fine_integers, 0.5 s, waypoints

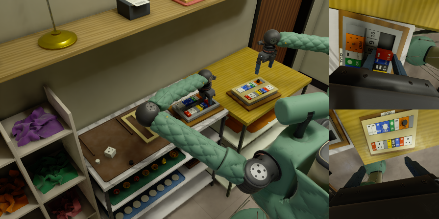R 539 -348 1104, 0 0 -100, 0 -100 0, 110. L 671 -37 915, 0 -21 -98, -100 0 0, 44. Base. Camera -345 1020 2130, 61 -44 -67, -58 -81 0
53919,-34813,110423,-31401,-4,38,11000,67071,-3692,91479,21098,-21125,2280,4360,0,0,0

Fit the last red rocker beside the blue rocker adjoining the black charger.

53805,-34808,110490,-31410,-3,22,11000,66993,-3728,88007,21093,-21129,2287,3379,3,0,-5
